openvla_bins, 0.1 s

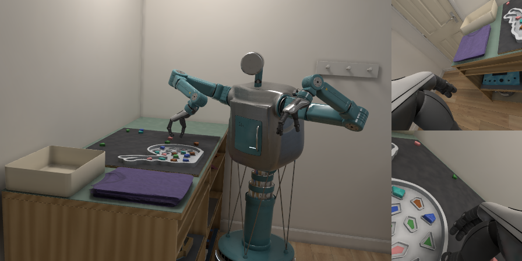R -100 22 2125, -6 98 20, -97 -11 24, 32, tips 15 23 124, 24 70 126, 6 70 125. L 382 0 1674, -6 98 21, 78 -9 61, 96, tips 15 12 123, 21 -106 124, 4 -106 125. Base. Camera 1406, 5 -98 -21

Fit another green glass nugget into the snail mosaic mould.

122 126 147 127 147 132 84 128 128 128 128 128 128 128 128 128 128 128 128 128 128 128 255 128 128 128 128 128 128 128 128 128 128 128 128
